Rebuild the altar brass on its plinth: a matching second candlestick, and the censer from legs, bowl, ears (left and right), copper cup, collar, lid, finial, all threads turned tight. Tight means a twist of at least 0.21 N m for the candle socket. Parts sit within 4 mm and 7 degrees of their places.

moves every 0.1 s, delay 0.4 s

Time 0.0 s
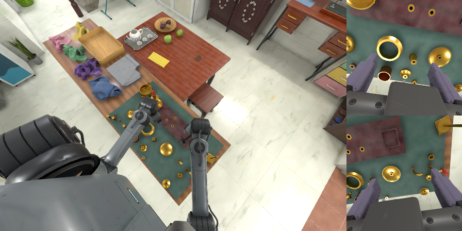C568 R528684287500600500571500429094e526646198 L469705322500600500571500429094e427649242

hold
B497502504
B489506514
B477511528
B466516541
B457520552
B450523561
B445525567
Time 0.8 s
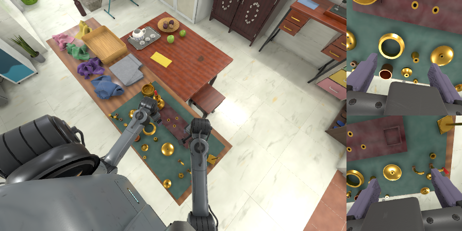C569 R519686285500600500571500429094e518648195 L460708319500600500571500429094e420651240

B443525569
B443525569
B446524566
B450522561
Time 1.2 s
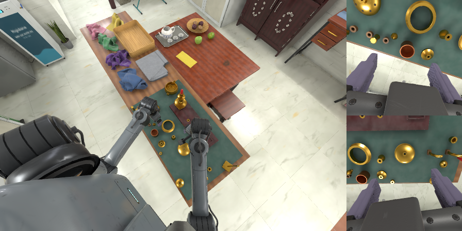C569 R523684291500600500571500430094e525646201 L464705325500600500571500430094e427649246

B457519552
B467516542
B477511529
B488506515
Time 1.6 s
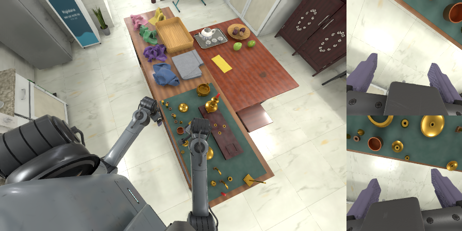C569 R522685288500600500571500430094e525647198 L463706322500600500571500430094e427650243

hold
hold
hold
hold
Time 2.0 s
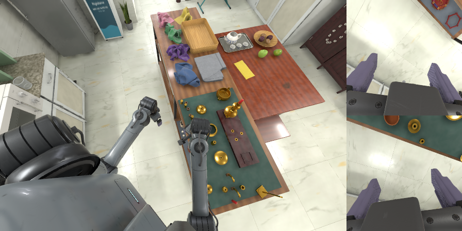C569 R526685287500600500569500428094e524647198 L468707323500600500569500428094e426650244

hold
hold
hold
R500505500e500505500 L500505500e500505500
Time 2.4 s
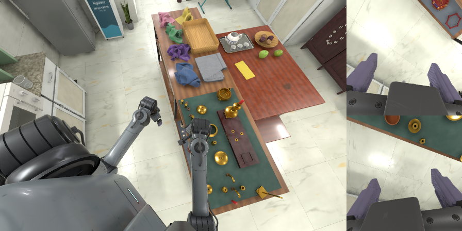C569 R527684288500600500570500428094e524646199 L469705323500600500570500428094e426649244

R500513500e500513500 L500513500e500513500
R500520499e500519500 L500520500e500519500
R500525500e500521499 L500524500e501520500
R500525500e500520499 L500524500e501520500
R500521500e500520500 L500521500e500520500
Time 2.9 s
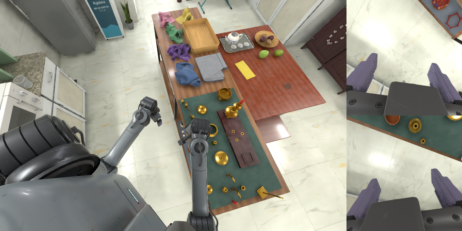C569 R527685288500600500570500428094e524646199 L469707323500600500570500428094e426649244

R500519500e500520500 L500520500e500520500
R500517500e500520500 L500518500e500520500
R500512500e500519501 L500512500e499520500
hold
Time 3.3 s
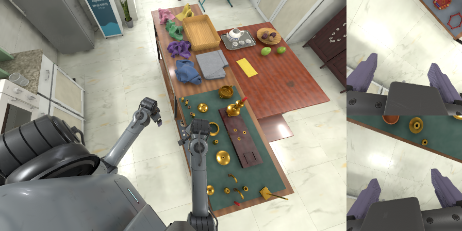C568 R528688289500600500570500428094e525646200 L470709325500600500570500428094e428650245

hold
R500500501
hold
hold
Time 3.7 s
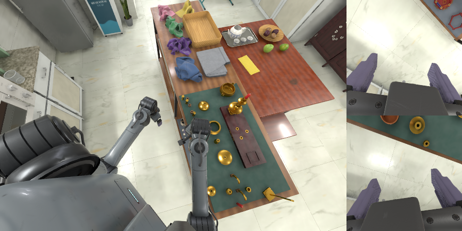C569 R530685286500600500570500428094e527646197 L472706322500600500570500428094e429649242

R506501496500500500460
R514501491500501500460
R526502483500502500460
R536502477500503500500
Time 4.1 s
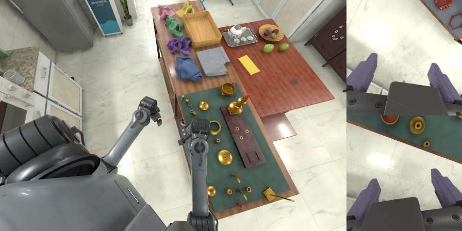C569 R530684286500600500570500428094e527646197 L472706322500600500570500428094e429649242

R543502473500506500500
R546502471500508500460
R547502471500509500464
R546502471499509499500
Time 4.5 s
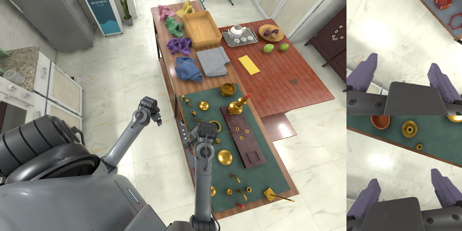C569 R538685281500600500568500427093e528647194 L472706322500600500570500428094e429649242

R546502471499509499500
R547502471500509500500
R546503471500509500500
R546503471500509500500
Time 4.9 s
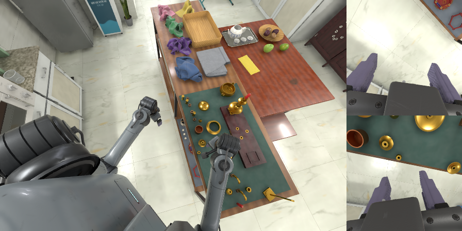C569 R558686268499600501559501419054e531649185 L472706322500600500570500428094e429649242

R547502471500509499500
R547502471499509499500
R547502471499509500500
R547502471500509500500
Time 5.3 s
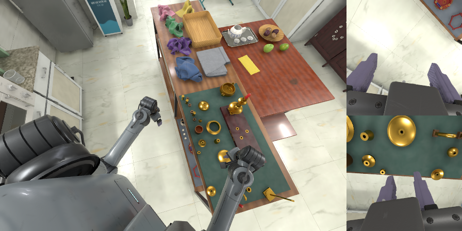C569 R579687255499600500547501412035e533650180 L472706322500600500570500428094e429649242

R546502471500509499500
R546502471500509499500
R546502471500509500500
R546501471500508500500
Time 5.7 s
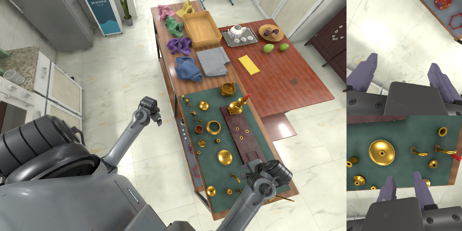C569 R600688242499600500534500406035e537649179 L472706322500600500570500428094e429649242

R547501471499509499500
R547502471499509499500
R547502471500508500500
R544502472500507500500
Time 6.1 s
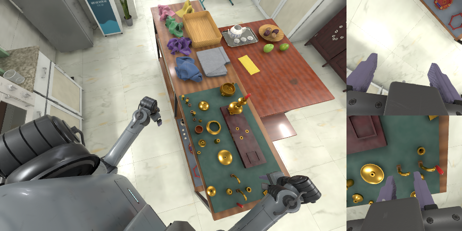C569 R620689229499600501521501402035e544648180 L472706322500600500570500428094e429649242

R538501476500505499500
R531501480500503499500
R520501487
R511500493
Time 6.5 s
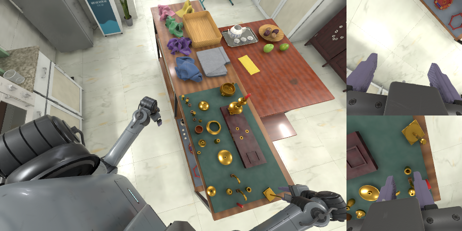C569 R641689216499600500508500400035e557643182 L472706322500600500570500428094e429649242

hold
hold
hold
R500506500
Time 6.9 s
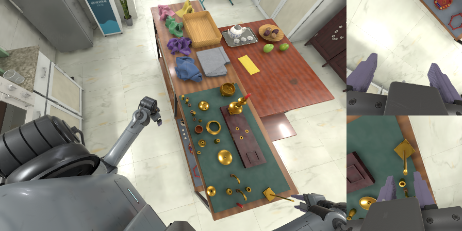C569 R653690209500600500504500400035e566638182 L472706322500600500570500428094e429649242

R501513500
R500522500
R501528501500501500500
R500529500
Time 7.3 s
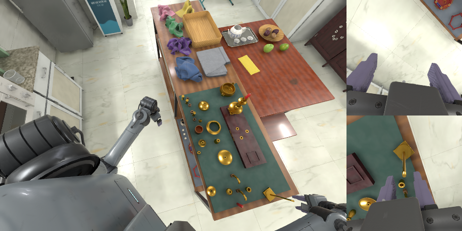C569 R654690208500600500504500400035e567638182 L472706322500600500570500428094e429649242

R500524500
R500516500
R500509500500500500466
R500504500
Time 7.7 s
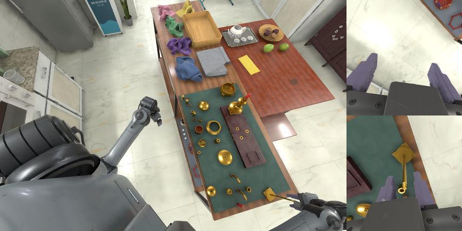C569 R654700208500600500504500400035e567638183 L472706322500600500570500428094e429649242

R500502500
hold
hold
hold
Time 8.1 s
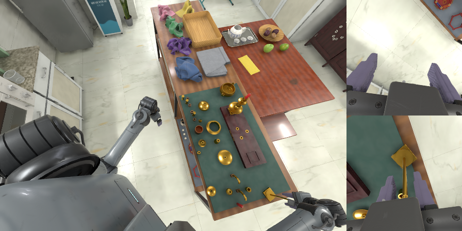C569 R654707208500600500504500400035e568637184 L472706322500600500570500428094e429649242

hold
R500500500
hold
hold
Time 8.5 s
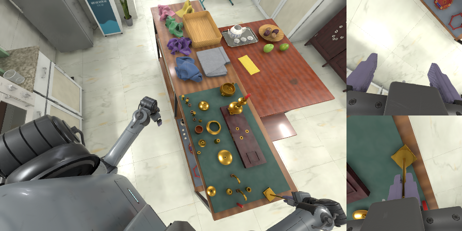C569 R654707208500600500503500400008e568637184 L472706322500600500570500428094e429649242

R500494500
R499488502
R498484513
R495483526500502499500
R490486538500505500500
R487490545500508500500
R487491549500510500500
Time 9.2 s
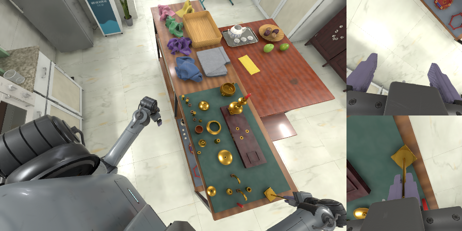C569 R653704209500600500503500400008e568637184 L472706322500600500570500428094e429649242

R487492550501510500500
R487492549501509500500
R487492549500509500500
R487492547500509500500
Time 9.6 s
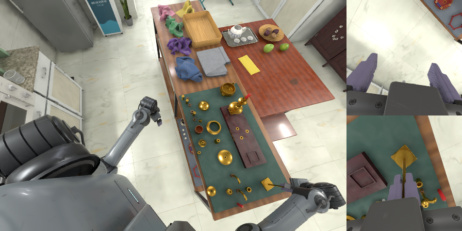C569 R649699226500600499494499400008e567636189 L472706322500600500570500428094e429649242

R488492545500508500500
R490495538500506500500
R492498529500504500500
R495502516
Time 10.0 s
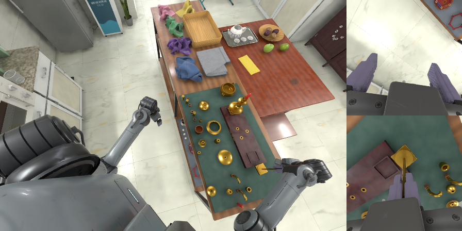C569 R643696248500600500480500402008e567632200 L472706322500600500570500428094e429649242

R498503507
R500502502
hold
hold
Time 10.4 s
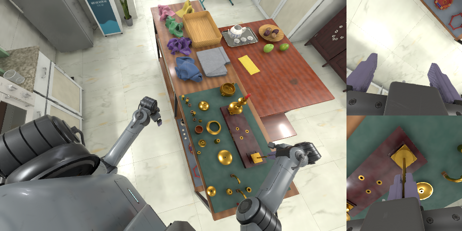C569 R638695263500600500472500404008e568626210 L472706322500600500570500428094e429649242

hold
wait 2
R502498500
hold
hold
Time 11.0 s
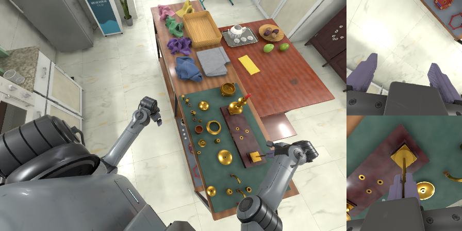C569 R638697264500600500472500404008e568625212 L472706322500600500570500428094e429649242

hold
R500503500
R500506500
R500507500
R500506501
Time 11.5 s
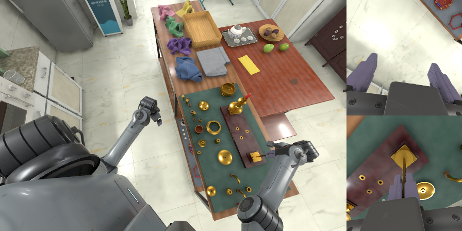C569 R638696264500600500472500404008e568624212 L472706322500600500570500428094e429649242

R500505500
R500506500
R500506499
hold
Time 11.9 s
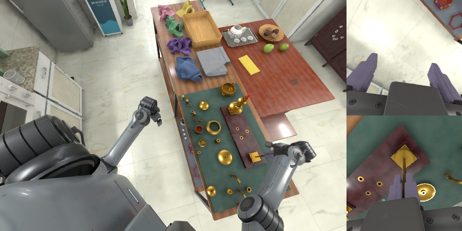C569 R638699264500600500472500404008e568624212 L472706322500600500570500428094e429649242

hold
R500502498
R500498499 L500500500
R500494499
R500492500
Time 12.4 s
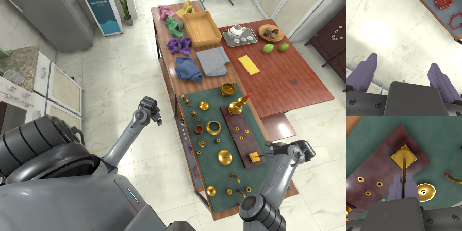C569 R638699264499600499472499404008e569623213 L472706322500600500570500428094e429649242

R501494500
R501497500
hold
hold
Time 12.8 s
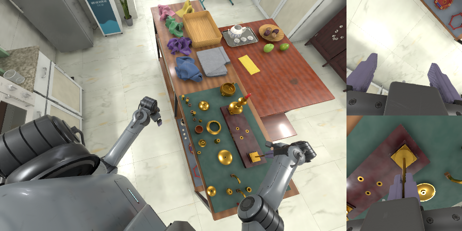C569 R638699264500600500472500404008e568624212 L472706322500600500570500428094e429649242

R500503500501499500500
R500507500
R500508500
R501505501
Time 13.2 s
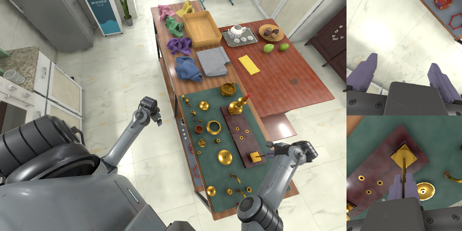C569 R638697264500600500472500404008e568624212 L472706322500600500570500428094e429649242

R500503500
R500500500
hold
hold
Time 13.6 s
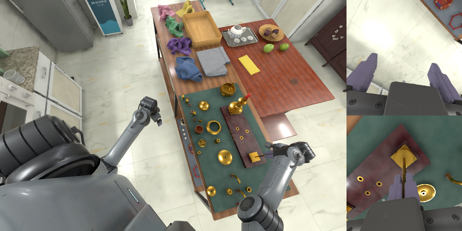C569 R638701264500600501472500404008e568624212 L472706322500600500570500428094e429649242

R500501500500500500514
hold
hold
hold
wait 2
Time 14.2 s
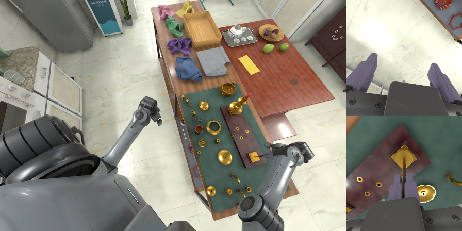C569 R638701264500600500472500404008e569623212 L472706322500600500570500428094e429649242

R497499501500500500540
R492497502500500500540
R482496505500500500537
R470495507
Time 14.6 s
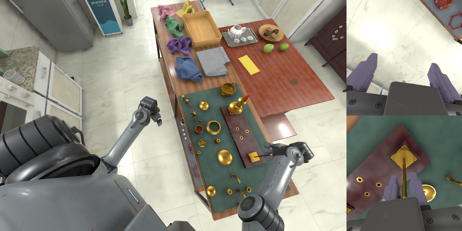C569 R638701264500600500472500404022e569623212 L472706322500600500570500428094e429649242

R460498510502496499500
R454503511505489497500
R452507510507483494500
R452509510509478492500
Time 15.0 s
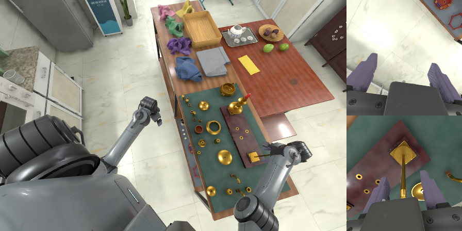C569 R634700265500600501472500404062e565627212 L472706322500600500570500428094e429649242

R453511510510475490500
R454513510510475489500
R455515509509476488500
R455515510508476486500
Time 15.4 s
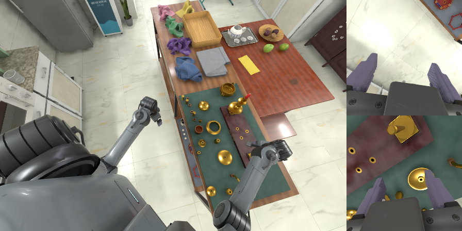C569 R615701270504600508487508401073e549639204 L472706322500600500570500428094e429649242

R456517510508477485500
R457519509507478484500
R457520509506478483500
R458521509506478482500
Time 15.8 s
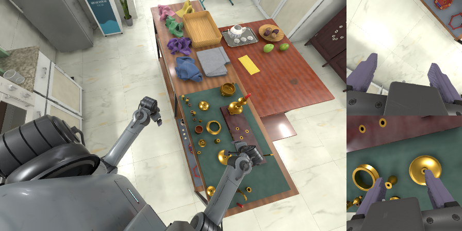C569 R594706274515596525527521406073e527648192 L472706322500600500570500428094e429649242

R459522509505480482500
R461521508504482483500
R467517506503486486500
R474514504502491491500 L500500500
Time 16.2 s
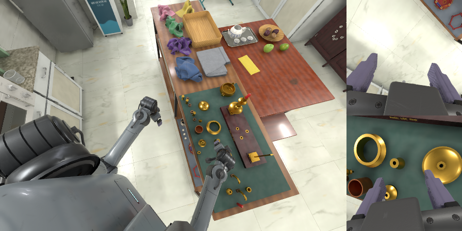C569 R575714278526587542563518424073e516650178 L472706322500600500570500428094e429649242

R481510504501495495500
R488506503
R494503501
R498502500
